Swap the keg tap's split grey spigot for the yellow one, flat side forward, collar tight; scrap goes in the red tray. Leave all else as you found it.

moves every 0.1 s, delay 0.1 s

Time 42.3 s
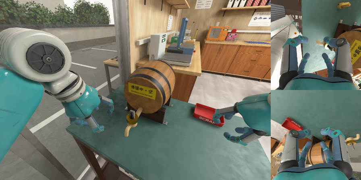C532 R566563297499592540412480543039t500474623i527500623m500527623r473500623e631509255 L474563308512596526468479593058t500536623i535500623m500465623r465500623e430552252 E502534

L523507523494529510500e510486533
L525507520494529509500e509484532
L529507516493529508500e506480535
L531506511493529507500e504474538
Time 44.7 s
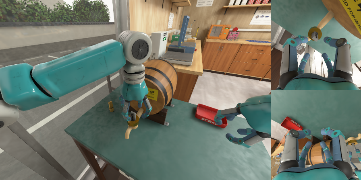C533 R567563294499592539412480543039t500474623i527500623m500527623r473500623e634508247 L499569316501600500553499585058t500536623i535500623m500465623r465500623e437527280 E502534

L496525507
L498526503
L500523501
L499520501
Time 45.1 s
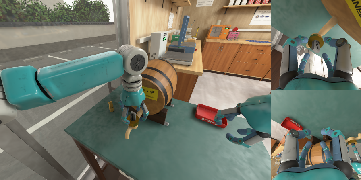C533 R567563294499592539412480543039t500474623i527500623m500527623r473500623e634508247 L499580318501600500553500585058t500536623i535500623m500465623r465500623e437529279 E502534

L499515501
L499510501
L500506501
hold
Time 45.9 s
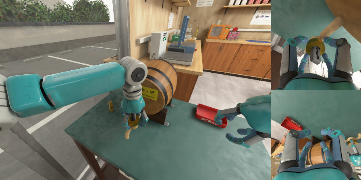C533 R567563294499592539412480543039t500474623i527500623m500527623r473500623e634508247 L499585318501600500553499585058t500536623i535500623m500465623r465500623e438530278 E502534

L498502502
L498502503
hold
hold
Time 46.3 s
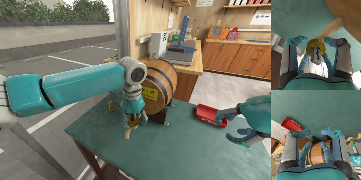C533 R567563294499592539412480543039t500474623i527500623m500527623r473500623e634508247 L498585319501600500553499585058t500536623i535500623m500465623r465500623e438529278 E502534

hold
Lt500492500i493500500m500507500r507500500
L499501502t500496499i495500499m500505499r505500499
L499501502500499500500t500485495i479500493m500521493r521500493
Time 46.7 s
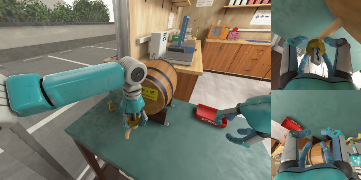C533 R567563294499592539412480543039t500474623i527500623m500527623r473500623e634508247 L498585319501600500553499585052t500532623i533500623m500467623r467500623e438529279 E502534

Lt500495500i496500500m500504500r504500500
Lt500501501i500500501m500499501r500500501
L499501501500498500500t500489497i482500494m500518494r518500494
L499502501500488500500t500476488i464500480m500536480r535500480
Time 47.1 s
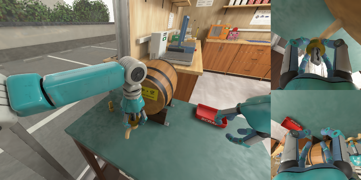C533 R567563294499592539412480543039t500474623i527500623m500527623r473500623e634508247 L498584319501600501552499585046t500529623i530500623m500470623r470500623e438529279 E502534

L499502501500476500500t500469481i457500469m500543469r543500469
L500502501500460500500t500470482i458500470m500541471r542500470
L500501501500447500500r542500471
L499501501499441500500t500472484m500542471
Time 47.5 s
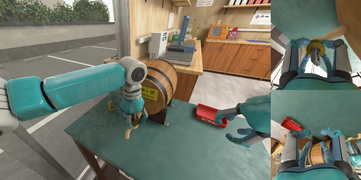C533 R567563294499592539412480543039t500474623i527500623m500527623r473500623e634508247 L498585319500600501511499599041t500526621i528500622m500472622r472500622e440532275 E502534

L499501501500440500500i459500471e513511485
L500501501500440500500
L500501501500440500500
L500501501500440500500
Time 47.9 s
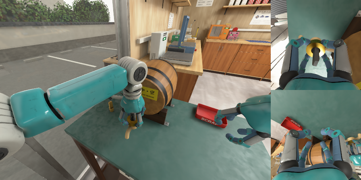C533 R567563294499592539412480543039t500474623i527500623m500527623r473500623e634508247 L498585319500600501429500571041t500527622i528500622m500472622r472500622e446536269 E502534

L500501501500441501500
L500501501500440500500e507501496
L500501501500441500500e501499501
L500501502499441500500e501499501
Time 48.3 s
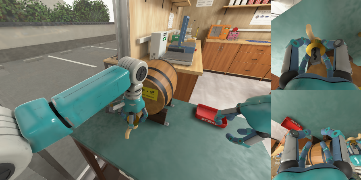C533 R567563294499592539412480543039t500474623i527500623m500527623r473500623e634508247 L498585319499600501400499491041t500527622i528500622m500473622r472500622e449537267 E502534

L500501502499440500500e502500500
L500501501500440500500e500500501
L499501501500441500500e499499501
L499501502500440500500e500499501
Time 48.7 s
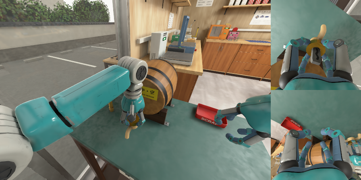C533 R567563294499592539412480543039t500474623i527500623m500527623r473500623e634508247 L498585319500600500453500412041t500527622i528500622m500473622r472500622e449537266 E502534

L499501502499440500500e500500501
L499501502499440500500e500500501
L499501502500440500500e500500500
L499501502500440500500e500500499
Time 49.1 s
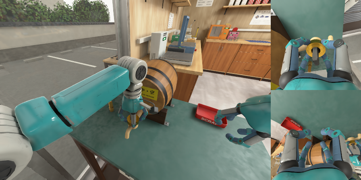C533 R567563294499592539412480543039t500474623i527500623m500527623r473500623e634508247 L498584319500600499528499404041t500527622i528500622m500473622r472500622e449537267 E502534

L499501502500443500500e500500499
L499501502500452500500e499500501
L499501502500465500500e498500501
L499501502500481500500
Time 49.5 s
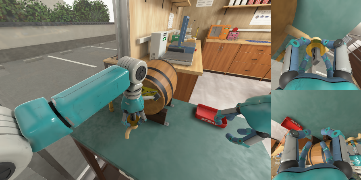C533 R567563294499592539412480543039t500474623i527500623m500527623r473500623e634508247 L498584319500600500586500450041t500527622i528500622m500473622r472500622e449537267 E502534

hold
hold
Lt500477489i466499481m500533481r534499481
L498501502500501499500t500492497i487500496m500513496r513500496
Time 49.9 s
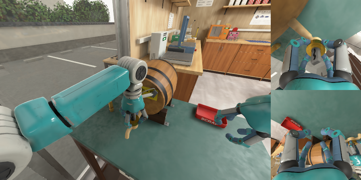C533 R567563294499592539412480543039t500474623i527500623m500527623r473500623e634508247 L498584319500600500592500460041t500527622i528500622m500473622r472500622e449537266 E502534

Lt500501500i501500500m500499500r499500500
L498502502500503500500t500502500i502500500m500498500r498500500
L499502501500513500500t500503500i503500500m500497500r498500500
L499502501499525500500t500503500i503500500m500497500r497500500
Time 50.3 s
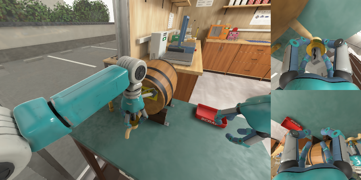C533 R567563294499592539412480543039t500474623i527500623m500527623r473500623e634508247 L498584319500600500590500456046t500530622i530500622m500470622r469500622e448537267 E502534

L499501501500541500500m500497500
L499501501500553500500
L499501501500559499500t500501500i502500500m500497500r498500500
L499502501499559499500t500502500i503500500r498500500
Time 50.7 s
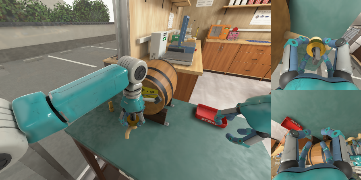C533 R567563294499592539412480543039t500474623i527500623m500527623r473500623e634508247 L498584319500600500545500411052t500532622i532500622m500467622r467500622e444535271 E502534

L499502501500559500500t500502501m500498501e487488516
L499501501500559500500t500502501i502500501m500498501r498500501
L499501501500560500500
L500502501500559499500t500501500
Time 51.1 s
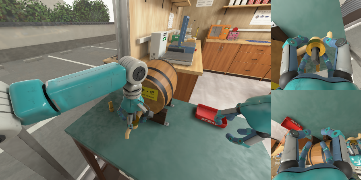C533 R567563294499592539412480543039t500474623i527500623m500527623r473500623e634508247 L498584319499600500460500409057t500535623i535500623m500465623r465500623e439530278 E502534

L500502501500559499500
L499501501500559500500
L499501501500560500500
L499501501500559500500
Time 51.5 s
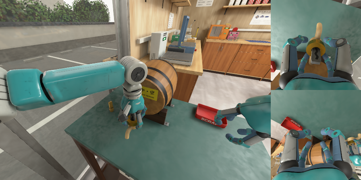C533 R567563294499592539412480543039t500474623i527500623m500527623r473500623e634508247 L498584319499600501404499473058t500535623i535500623m500464623r464500623e436525282 E502534

L500502501500559500500
L499502501499559500500
L499501501499559500500
L499501501500559499500
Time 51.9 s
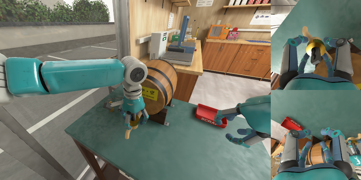C533 R567563294499592539412480543039t500474623i527500623m500527623r473500623e634508247 L498584319499600500424499565058t500536623i535500623m500464623r464500623e435520286 E502534

L499502501500560499500
L500502501500560499500
L500501501500560500500
L499501501500558500500
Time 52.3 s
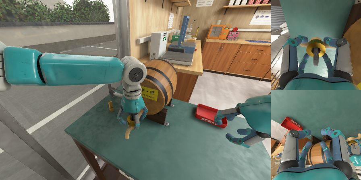C533 R567563294499592539412480543039t500474623i527500623m500527623r473500623e634508247 L499584319500600501492499600058t500536623i535500623m500464623r464500623e434515289 E502534

L499501501500547499500
L499502501500534499500
L499502501500519500500
hold
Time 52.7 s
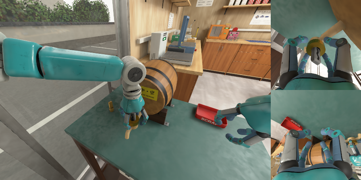C533 R567563294499592539412480543039t500474623i527500623m500527623r473500623e634508247 L498584319501600500551499586058t500536623i535500623m500464623r464500623e434513291 E502534

L500501501500501500500
hold
Lt500496500i495500500m500505500r505500500
Lt500489500i489500500m500511500r511500500
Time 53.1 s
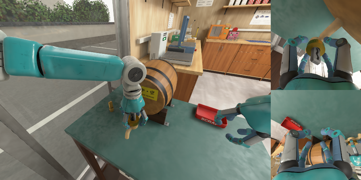C533 R567563294499592539412480543039t500474623i527500623m500527623r473500623e634508247 L499584319500600501553499585054t500534623i534500623m500466623r466500623e434513291 E502534

L499502500500499500500t500494499i491500498m500509498r509500498
Lt500498500i497500500m500503500r503500500
Lt500496499i493500498m500506498r506500498
Lt500486496i481500493m500518494r518500494
L499501500500498500500t500479491i469500485m500529486r529500486
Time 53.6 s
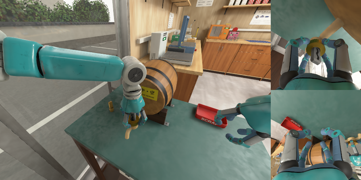C533 R567563294499592539412480543039t500474623i527500623m500527623r473500623e634508247 L498584319500600501553499585044t500528623i530500623m500472623r472500623e434513291 E502534

L499501500500488500500t500477489i466500482m500532483r532500483
L499501501499475500500
L499501500499460500500
L499501500500447500500i468500483
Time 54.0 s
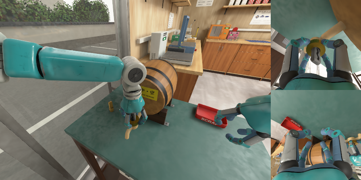C533 R567563294499592539412480543039t500474623i527500623m500527623r473500623e634508247 L498584319500600500521500598042t500527623i528500623m500473623r473500623e434515290 E502534

L499501500500441500500
L499500500500440500500
L499500500499440500500
L499501500499440500500e502508495
